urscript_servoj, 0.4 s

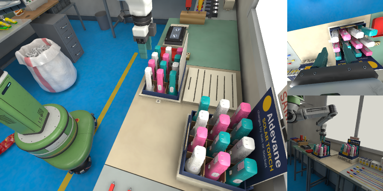R joints 58 108 -108 123 96 -66 82, 787 -71 242, 1 0 -100, 36 93 0, 51. Torso joints 515. Base. Camera 786 -618 630, -5 63 -78, 99 -6 -11
servoj([1.0157, 1.8788, -1.8764, 2.1477, 1.6697, -1.1516, 1.4383])
rq_move(118)
set_torso([0.515])
set_base([0.000, 0.000, 0.0000])

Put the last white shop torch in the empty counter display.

servoj([1.0192, 1.8871, -1.8602, 2.1465, 1.6894, -1.1624, 1.4314])
